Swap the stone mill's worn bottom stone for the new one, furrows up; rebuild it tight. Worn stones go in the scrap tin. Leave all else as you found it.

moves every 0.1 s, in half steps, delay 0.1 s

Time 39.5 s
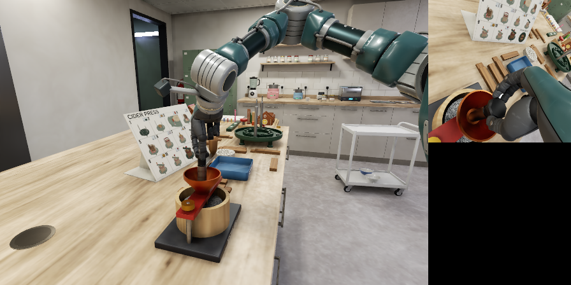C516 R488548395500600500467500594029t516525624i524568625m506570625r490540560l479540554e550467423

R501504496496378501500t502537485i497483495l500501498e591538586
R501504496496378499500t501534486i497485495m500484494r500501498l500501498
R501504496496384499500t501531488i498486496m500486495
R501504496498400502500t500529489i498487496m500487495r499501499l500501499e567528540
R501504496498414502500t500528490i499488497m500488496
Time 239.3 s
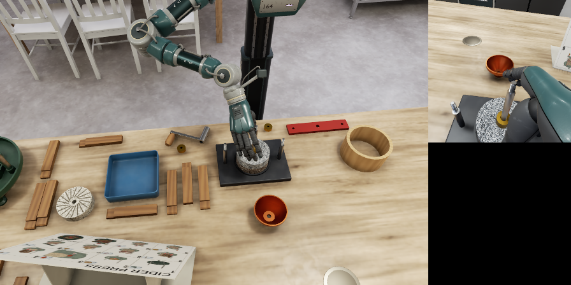C553 R532694399550586489487494401096t496475614i523619618m504621622r486619617l467615595e442648475

R503558502e507524507
R503540502498500499500
R501530503
R501514503
hold
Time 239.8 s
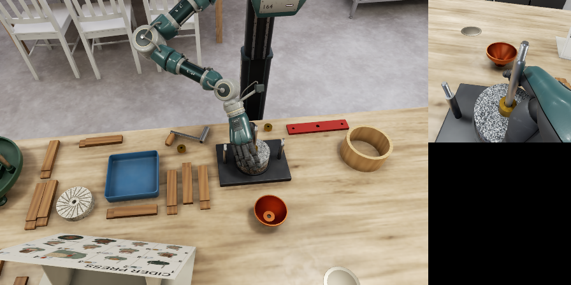C553 R532707399551585488487494401096t496475614i523619618m504621622r486619617l467615595e444654477

hold
hold
hold
R503498499
R503496499
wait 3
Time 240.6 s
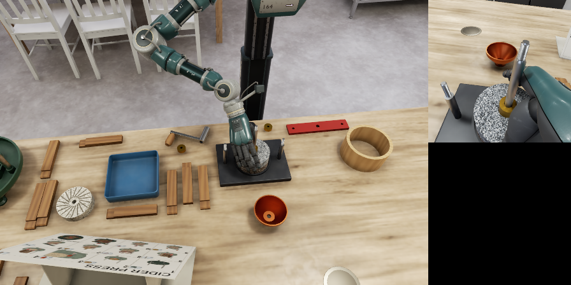C553 R532706399551585488487494401096t496475614i523619618m504621622r486619617l467615595e444654477

Rt501505503m500484504r501486505
Rt502515507m500480505r501481507
Rt504522508m500481504r501481506
Rt505529507m500502499r500501500
Rt507538505m500496499r500496499
Rt505544504m499486500r500490501
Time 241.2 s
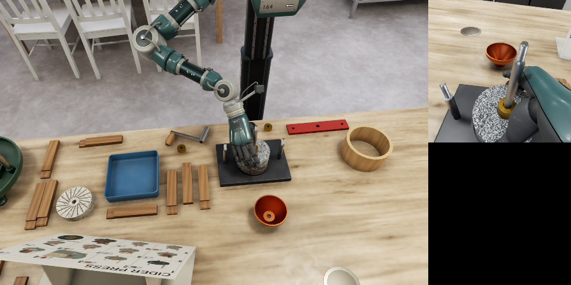C553 R532706398550586488487494401096t499489620i523619618m504608626r487606622l467615595e444654477

Rt501538502m500479502r500484503
Rt498535501r501483504
Rt498535501
Rt497535501r502484504
hold
hold
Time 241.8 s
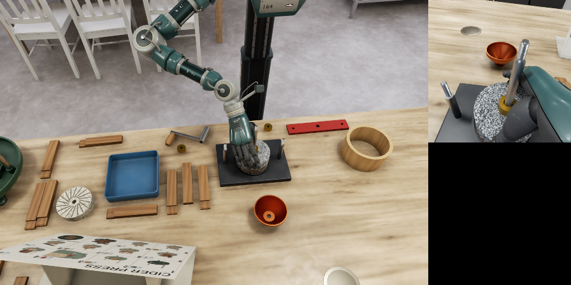C553 R532706399551585488487494401096t501495622i523619618m503612624r486610620l467615595e444655477

R502486501
R502474501
R502458501
R502448501
R501430503
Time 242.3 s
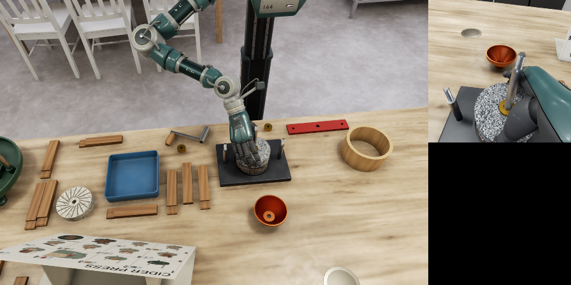C553 R532702399551585489487494401096t498495622i523619618m503612624r486610620l467615595e443653477

R501420503
R502414501499500502500
R502416501e490462486
R501416503e492460487
R502416504e492464490
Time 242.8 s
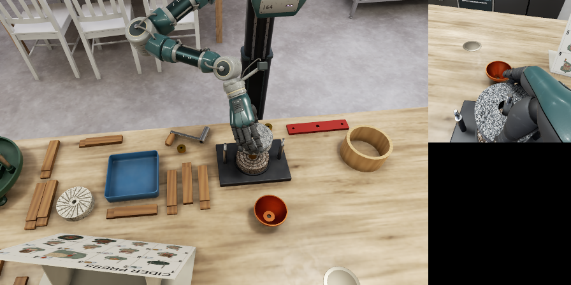C553 R532683398551585488486494401096t498495622i523619618m503612624r486610620l467615595e441646475

R502416504e495468489
R502420504e498470489
R501434503e498474492
R502452501e499480494
R502474501
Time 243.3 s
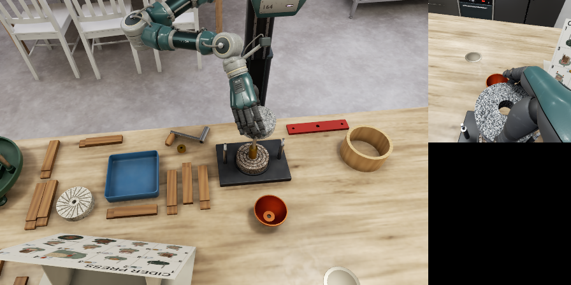C553 R532664399551585488487494401096t498495622i523619618m503612624r486610620l467615595e440638472

hold
R502496504
hold
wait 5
R521496505499502502500
R544496506499504502500
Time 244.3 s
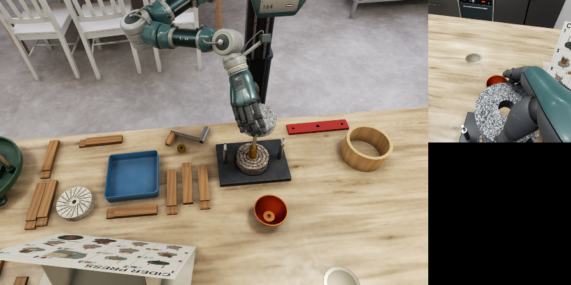C553 R532663399551585488487494401096t498495622i523619618m503612624r486611620l467615595e440637471

R578498507499506502500
R598502506499508502500
R606510508500510500500e584536427
R604522508500514500500e590538436
R596538508498514499500e591544449
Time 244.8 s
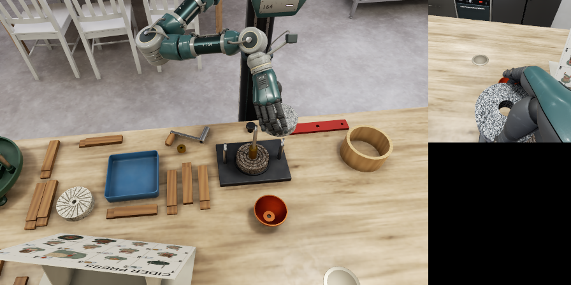C553 R551664399550585485481494402096t498495622i523619618m503612624r486611620l467615595e455645457

R591554509498514499500e590548465
R579570508500516500500e582552479
R570578507498516499500e574552491
R560588508498516499500e565554501
R553590507498514499500e560552508
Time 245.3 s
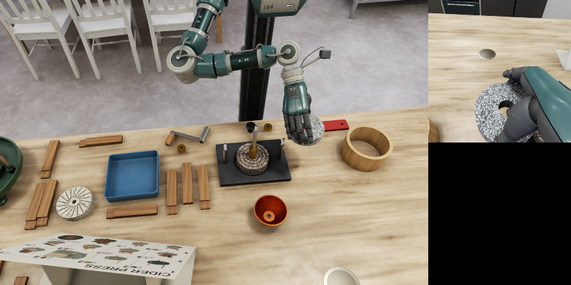C553 R573680400549585478468494406096t498495622i523619618m503612624r486611620l467615595e477657449

R552590506500514500500e560550512
R552592506500514500500e561548513
R550590505498512499500e562544516
R547584506498510499500e556538517
R534566504e543526515
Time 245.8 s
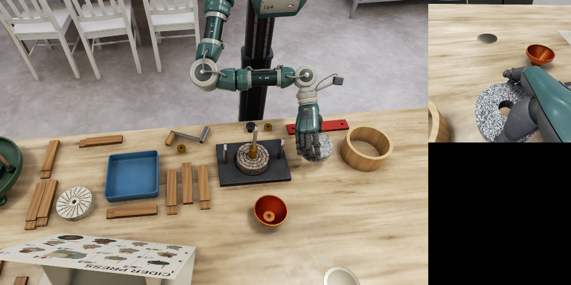C553 R586704401547584472457495410096t498495622i523619618m503612624r486611620l467615595e492670452

R519548504499504502500e526518511
R508532503e513510506
R502522504e507506505
R501508503500500500500e501502503
hold
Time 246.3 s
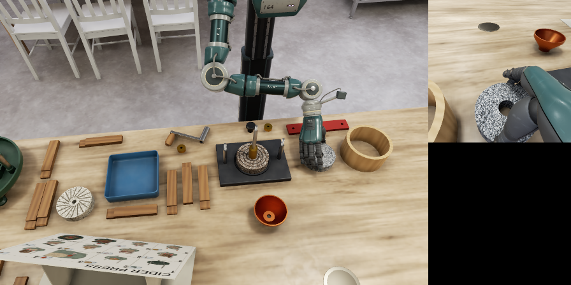C553 R591717401546584470454494412096t498495622i523619618m503612624r486611620l467615595e499675455

hold
hold
Rt501487496m500512497r499512495
Rt505481495m500515495r498518491
Rt507482495m500519492r497518491
